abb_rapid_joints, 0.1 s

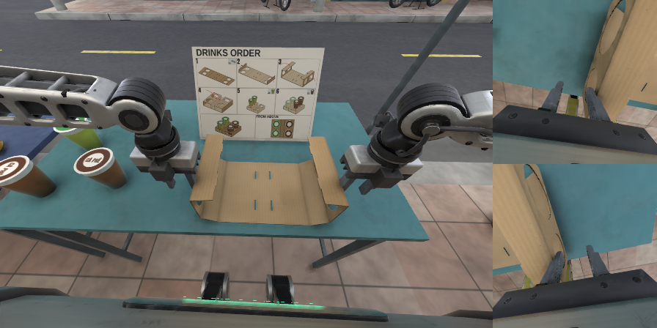R joints 99 66 -107 131 -93 81 -115, 326 -237 113, 0 0 -100, 0 -100 0, 43. L joints 99 50 -106 130 88 -79 80, 324 164 113, 0 0 -100, 0 -100 0, 44. Torso joints 377. Base. Head 2 52. Camera 115 3 463, 62 3 -79, 4 -100 0
T_ROB_R: MoveAbsJ [99.3,66.1,-107.1,131.3,-92.8,81.1,-115.2], vmax, fine, tool0;
T_ROB_R: g_MoveTo 43.3;
T_ROB_L: MoveAbsJ [98.8,50.2,-106.3,130.4,88.2,-79.3,79.7], vmax, fine, tool0;
T_ROB_L: g_MoveTo 43.6;
Set_torso [376.8];
Set_base [0.0,0.0,0.0];
Set_head [2.3,52.0];

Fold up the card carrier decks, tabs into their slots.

T_ROB_R: MoveAbsJ [99.2,64.8,-106.9,131.2,-92.6,81.1,-114.0], vmax, fine, tool0;
T_ROB_R: g_MoveTo 43.6;
T_ROB_L: MoveAbsJ [98.9,48.6,-106.5,129.8,88.3,-78.9,80.5], vmax, fine, tool0;
T_ROB_L: g_MoveTo 43.8;
